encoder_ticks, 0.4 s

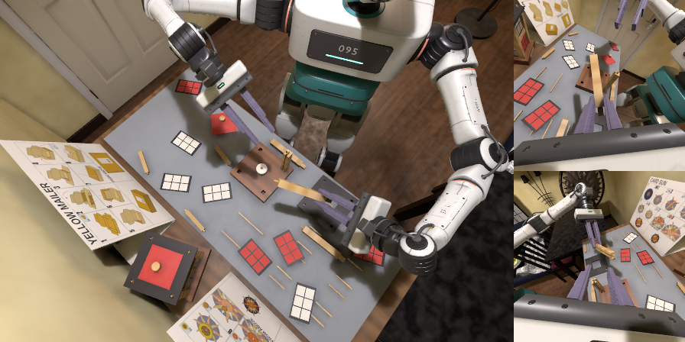R joints 109 76 -86 122 -55 57 8, 419 -144 302, 30 74 -61, 68 -61 -40, 38. L joints 85 25 -72 57 -52 97 -45, 502 48 200, -39 -66 -64, -89 8 46, 19. Torso joints 372. Base. Camera 717 -52 894, -32 -12 -94, -31 95 -1
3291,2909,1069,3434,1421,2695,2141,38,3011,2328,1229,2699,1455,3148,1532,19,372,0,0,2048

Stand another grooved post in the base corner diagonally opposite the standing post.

3144,2877,1067,3357,1587,2629,1797,42,2946,2292,1281,2722,1527,3165,1432,10,372,0,0,2048
